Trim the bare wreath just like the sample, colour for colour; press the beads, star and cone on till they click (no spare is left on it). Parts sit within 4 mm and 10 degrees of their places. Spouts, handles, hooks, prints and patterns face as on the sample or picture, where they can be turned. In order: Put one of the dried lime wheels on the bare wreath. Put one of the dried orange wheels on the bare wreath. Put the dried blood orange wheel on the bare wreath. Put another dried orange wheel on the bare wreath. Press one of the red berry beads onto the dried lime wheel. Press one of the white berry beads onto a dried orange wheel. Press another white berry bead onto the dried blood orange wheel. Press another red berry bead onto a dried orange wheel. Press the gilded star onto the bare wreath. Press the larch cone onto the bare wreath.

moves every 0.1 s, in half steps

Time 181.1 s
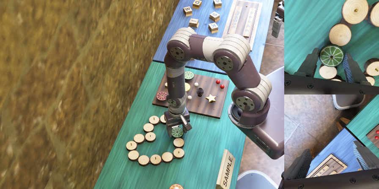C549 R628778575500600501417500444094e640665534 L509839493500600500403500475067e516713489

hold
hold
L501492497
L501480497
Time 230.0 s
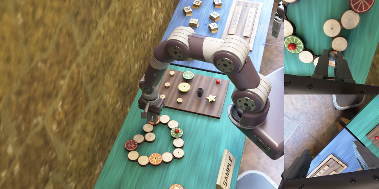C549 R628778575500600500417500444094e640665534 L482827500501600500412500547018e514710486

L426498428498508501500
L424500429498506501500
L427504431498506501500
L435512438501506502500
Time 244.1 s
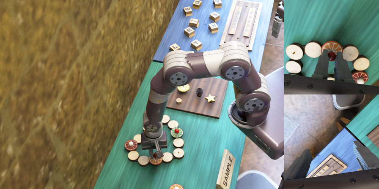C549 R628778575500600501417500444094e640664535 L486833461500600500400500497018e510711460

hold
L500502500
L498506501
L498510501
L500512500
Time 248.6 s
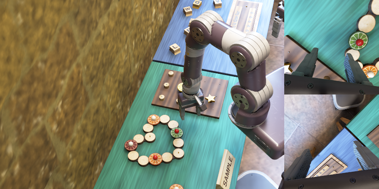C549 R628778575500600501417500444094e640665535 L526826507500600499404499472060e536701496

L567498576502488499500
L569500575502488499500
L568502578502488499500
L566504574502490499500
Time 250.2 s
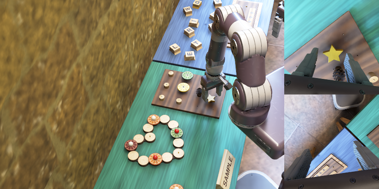C549 R628778575500600500417500444094e640665535 L551834536500600500409500458060e556711515

L499520498
L501514497
L501508497
L501504497
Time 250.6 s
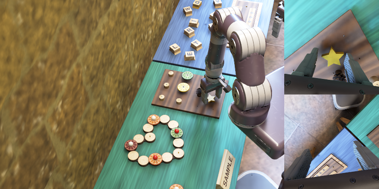C549 R628778575500600500417500444094e640665535 L550837536500600500409500458060e555714516

hold
L500500500
L499500498500500500460
L499498498500500500460
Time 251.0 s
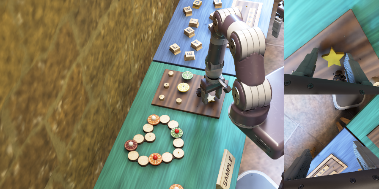C549 R628778575500600500417500444094e640665535 L550838536500600500409500458046e555714517

L501498497500500500460
L501498497500500500490
L501496497500500500490
L499486498502500499490
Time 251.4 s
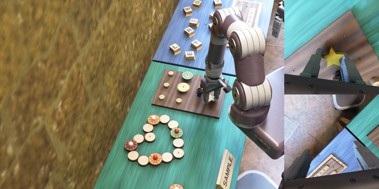C549 R628778575500600500417500444094e640665535 L550838536500600500409500458044e555714517

L496474497
L482464487500502500500
L465462475500506500500
L444470459500512500500
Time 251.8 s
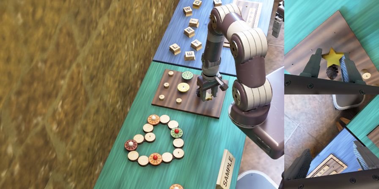C549 R628778575500600500417500444094e640665535 L545830533501600501408501461044e552708513

L424482446498514501500
Re500498500 L415492442498516501500e441494458
L413496438498516501500
L413498438499516503500
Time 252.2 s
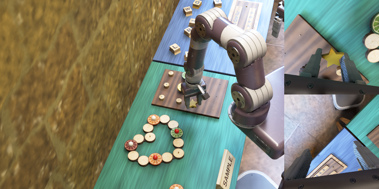C549 R628778575500600500417500444094e640664535 L529828522501600500404501471044e540705504

L414498440499516503500
L415498438498516501500
L413498438498516501500
L412498441499516503500
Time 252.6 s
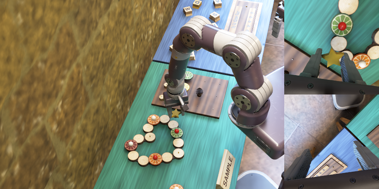C549 R628778575500600500417500444094e640664535 L507828507501600500401501485044e526706494

L413500438499516503500
L413500438499516503500
L417504441498516501500
L425512448498514501500
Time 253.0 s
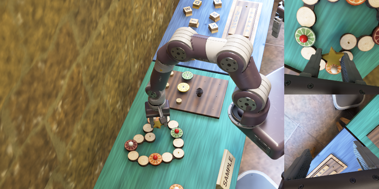C549 R628778575500600501417500444094e640664535 L488829495501600500400501497044e516708484

L440520456499512503500
L464522473
L483518488499504503500
L496510496500502500500
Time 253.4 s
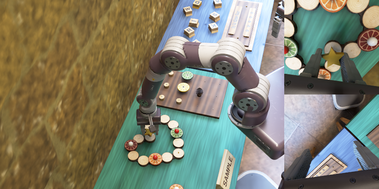C549 R628778575500600501417500444094e640664535 L481833490500600500400500502044e510714480

hold
hold
L503502496
L501508497
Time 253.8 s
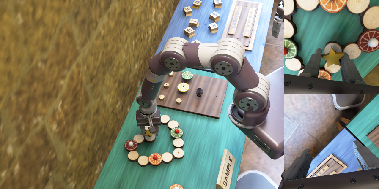C549 R628778575500600501417500444094e640664535 L481834489501600500400501502044e509714479

L502512499
L502512499
L502514499
L502516499
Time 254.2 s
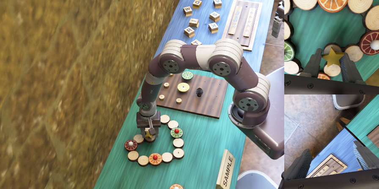C549 R628778575500600501417500444094e640664535 L481837489501600500400501502044e508717480

L504516498
L502518499
L502524499
L502526499
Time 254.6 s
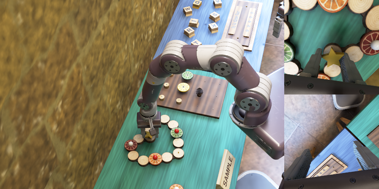C549 R629778575500600501417500444094e640664535 L481837489499600500400499502044e508718480

L504526498
hold
L504514498
L504504498
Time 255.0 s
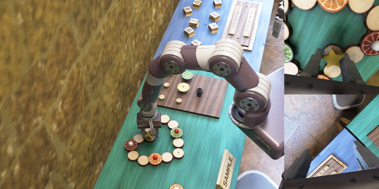C549 R628778575500600501417500444094e640665535 L481838489500600500400500501044e508718480

L502494499
L502486499
L502486499
hold
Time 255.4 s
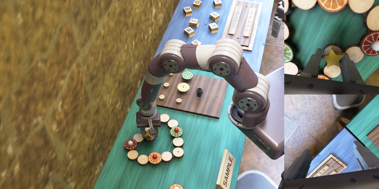C549 R628778575500600501417500444094e640665535 L481837489501600500400501502044e509717480

hold
hold
L502504499
L502510499
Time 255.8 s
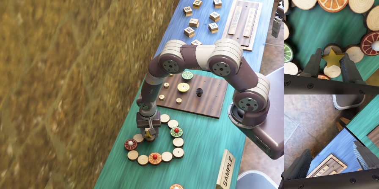C549 R628778575500600501417500444094e640664535 L481838489501600500400501502044e508717480

L504506498
L504500498500500500512
hold
hold
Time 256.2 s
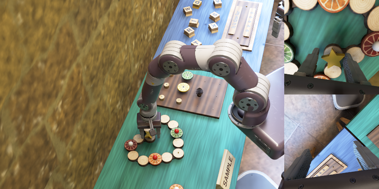C549 R628778575500600501417500444094e640664535 L481838489500600500400500502056e508718480

hold
L502496499
L502486499
L502472499
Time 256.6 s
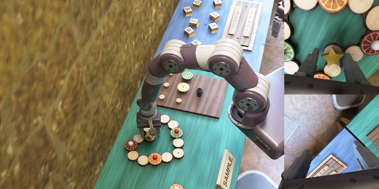C549 R628778575500600501417500444094e640664535 L481836489500600500400500502056e508717480

L505458502
L512448510
L534452532
L557464552500498500496
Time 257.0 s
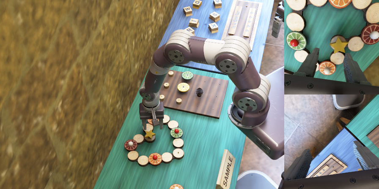C549 R628778575500600501417500444094e640664535 L486826494500600500400500501056e513708481

L571478565
L576486571500498500500
L579490572e551490548
L579492572502498499500e552492546
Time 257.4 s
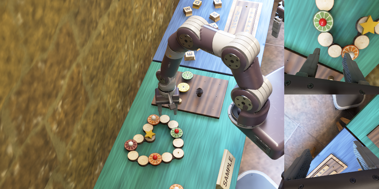C549 R628778575500600501417500444094e640665534 L503824510499600499400499500052e524704491

L579492572e550494546
L578492575501498497500e550494546
L578492575e552498546
L578494575502498499500e553500543
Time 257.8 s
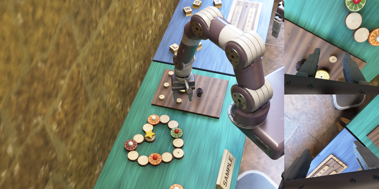C549 R628778575500600501417500444094e640665534 L518822525500600499400500499052e536702502

L579494572502498499500e553504543
L576496571502498499500e550508542
Re500498500 L569506566e543518537
L558516554501498497500
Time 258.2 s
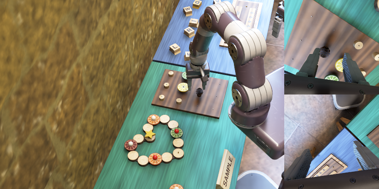C549 R628778575500600501417500444094e640665534 L534822541499600499400499497052e547704510

L537520533
L516522514
L504514504
hold
